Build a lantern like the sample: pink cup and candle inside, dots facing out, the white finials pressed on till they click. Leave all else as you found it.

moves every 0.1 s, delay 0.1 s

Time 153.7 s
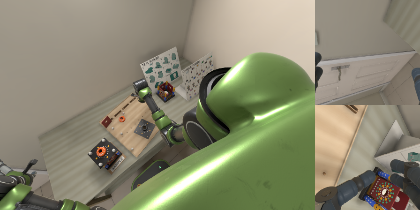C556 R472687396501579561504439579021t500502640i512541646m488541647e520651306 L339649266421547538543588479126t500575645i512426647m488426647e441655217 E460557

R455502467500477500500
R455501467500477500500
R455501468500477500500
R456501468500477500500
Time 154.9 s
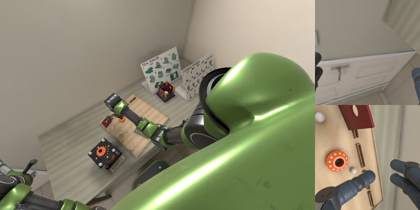C556 R421690361456580541441440554021t500502640i512541646m488541647e508650301 L339649266421547538543588479126t500575645i512426647m488426647e441655217 E460557

R456506469500481501500
R467508476500485501500
R478508484500490501500
R489506492500494501500
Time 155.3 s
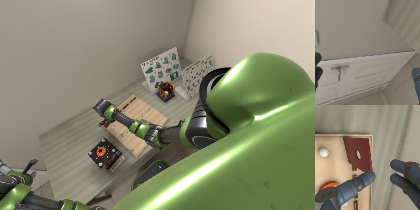C556 R406693351448580531431440540021t500502640i512541646m488541647e500647302 L339649266421547538543588479126t500575645i512426647m488426647e441655217 E460557

hold
hold
hold
hold
hold
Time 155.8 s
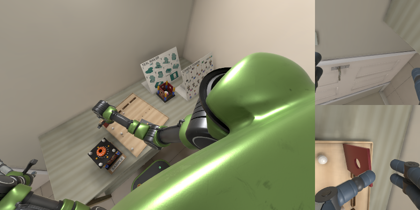C556 R404694349446579529430439538021t500502640i512541646m488541647e499646301 L339649266421547539543588479126t500575645i512426647m488426647e441655217 E460557

R502499500
R503499501
hold
hold
hold
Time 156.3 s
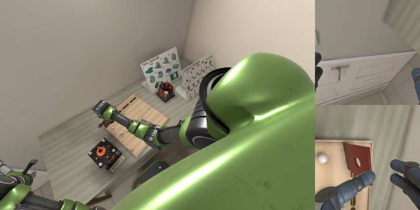C556 R404694350446579529430439538021t500502640i512541646m488541647e499646301 L339649266421547539543588479126t500575645i512426647m488426647e441655217 E460557

hold
R501507498500500499500
R500515498
R500521498
R501522499
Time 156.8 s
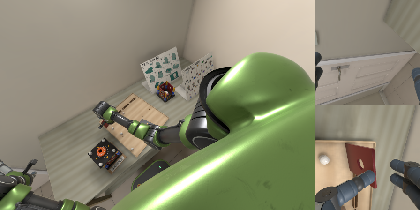C556 R404697349447580529429440538021t500502640i512541646m488541647e499646301 L339649266421547539543588479126t500575645i512426647m488426647e441655217 E460557

R502519499
R502515499
hold
R501503500
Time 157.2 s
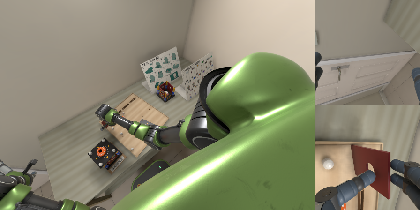C556 R404703349447580529429440538021t500502640i512541646m488541647e499646301 L339649266421547539543588479126t500575645i512426647m488426647e441655217 E460557

hold
R501500500
hold
Rt500508495i500494500m500494500
Ri500496501m500496501
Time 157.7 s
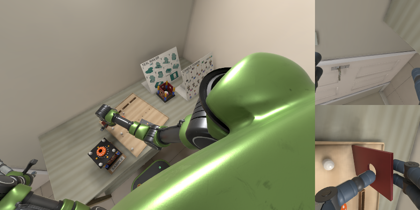C556 R404704349447580529430440538021t500503639i512541646m488541647e499646301 L339649266421547539543588479126t500575645i512426647m488426647e441655217 E460557

Rt500508495i500496501m500496501
Rt500507495i500496501m500496501
Rt500505495i500495500m500495500
Rt500504496i500495500m500495500
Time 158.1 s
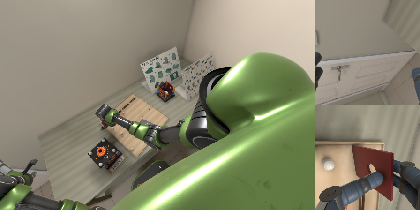C556 R404704349447580529429440538005t500513633i512535647m488535648e499646301 L339649266421547539543588479126t500575645i512426647m488426647e441655217 E460557

Ri500495500m500495500
Rt500501499i500495500m500495500
Ri500495500m500495500
Ri500495500m500495500
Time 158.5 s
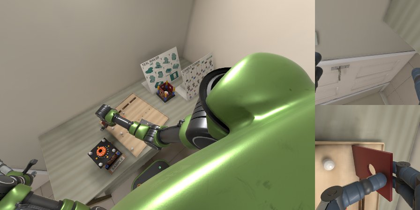C556 R404704349447580529429440538000t500515630i512530647m488529648e499646301 L339649266421547539543588479126t500575645i512426647m488426647e441655217 E460557

Ri500495500m500495500
Ri500495500m500494499
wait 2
R501491500500501500500t500502499
R503482500500503500500
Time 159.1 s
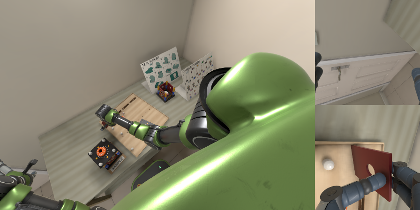C556 R404704349447580529430440538000t500515630i512527648m488527648e499646301 L339649266421547539543588479126t500575645i512426647m488426647e441655217 E460557

R511473504500509500500t500503498
R523471509500518500500
R536472516500528501500
R545475520500536501500
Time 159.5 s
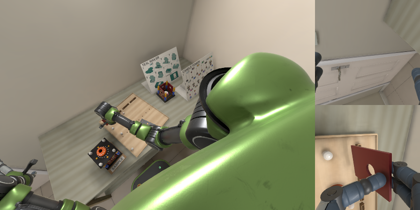C556 R409696351452580536436440547000t500515630i512527648m488527648e501647301 L339649266421547539543588479126t500575645i512426647m488426647e441655217 E460557

R549479522500540501500
R549481523501542502500
R547483523501542503500
R547485523501542503500
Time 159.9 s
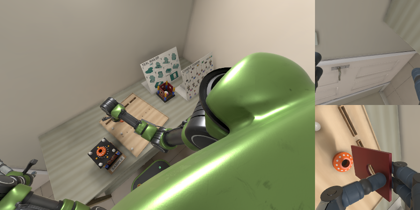C556 R424689359469579553461439569000t500515630i512527648m488527648e508650299 L339649266421547539543588479126t500575645i512426647m488426647e441655217 E460557

R545485524501542503500
R544485525501542503500
R543485525501542503500
R543485526501542503500
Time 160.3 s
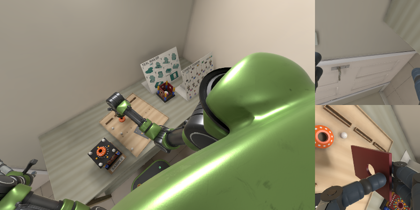C556 R440684367496578562503438578000t500515630i512527648m488527648e512651299 L339649266421547539543588479126t500575645i512426647m488426647e441655217 E460557

R542485527500542502500
R541485529500542502500
R542485530499542502500
R542485531499542502500
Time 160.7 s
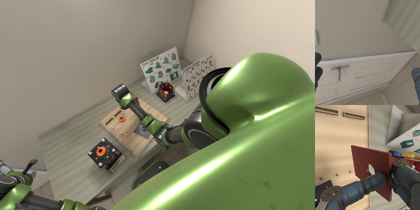C556 R458678378529579555547439564000t500515630i512527648m488527648e512650303 L339649266421547539543588479126t500575645i512426647m488426647e441655217 E460557

R543485531499542502500
R544485532499542502500
R546485532499541502500
R547484533499541501500
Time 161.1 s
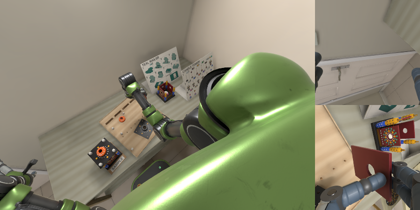C556 R473673389549581533574441532000t500515630i512527648m488527648e510647312 L339649266421547539543588479126t500575645i512426647m488426647e441655217 E460557

R548484535499541501500
R549484536498542501500
R551485537497542501500
R553484538496541500500
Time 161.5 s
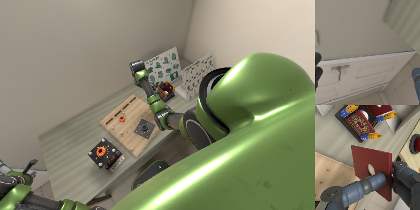C556 R490668401557582502582443493000t500515630i512527648m488527648e511642325 L339649266421547539543588479126t500575645i512426647m488426647e441655217 E460557

R555485538496540500500
R555486538497539500500
R556489536498538500500
R554492533499535500500
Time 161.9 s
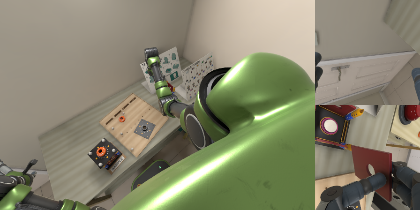C556 R509663414550581471569442458000t500515630i512527648m488527648e516633341 L339649266421547539543588479126t500575645i512426647m488426647e441655217 E460557

R545499525499528500500
R533508518500521500500
R519520510500512500500
R508532504
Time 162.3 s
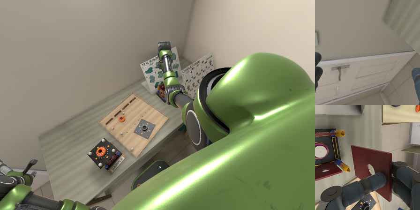C556 R523663422538581455553441439000t500515630i512527648m488527648e524624352 L339649266421547539543588479126t500575645i512426647m488426647e441655217 E460557

R501545500
R500555498
R500558498
R500555498
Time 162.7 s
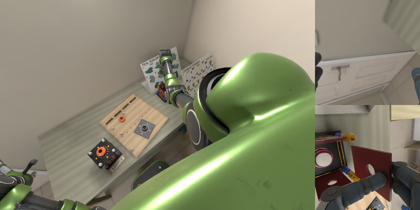C556 R525680423536580453550440437000t500515630i512527648m488527648e525624353 L339649266421547539543588479126t500575645i512426647m488426647e441655217 E460557

R500543499
R500530498
R500515499
hold
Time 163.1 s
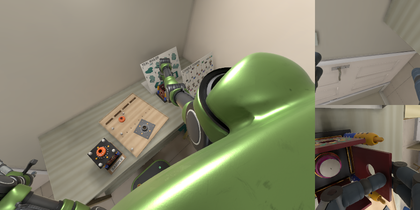C556 R525695423536580453550440437000t500515630i512527648m488527648e525622354 L339649266421547538543588479126t500575645i512426647m488426647e441655217 E460557

R500500499501500500500
hold
hold
hold
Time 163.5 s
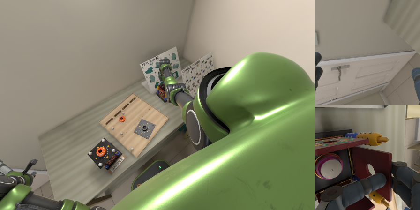C556 R525696423536581453550441437000t500515630i512527648m488527648e525622354 L339649266421547538543588479126t500575645i512426647m488426647e441655217 E460557

hold
R499498498
hold
R499498498
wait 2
R501500497501499499500
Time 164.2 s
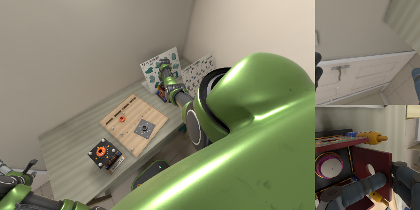C556 R525696423536581453550441437000t500515630i512527648m488527648e525622354 L339649266421547538543588479126t500575645i512426647m488426647e441655217 E460557

R501501496
R501502496
R501503498500499500500
R501505499
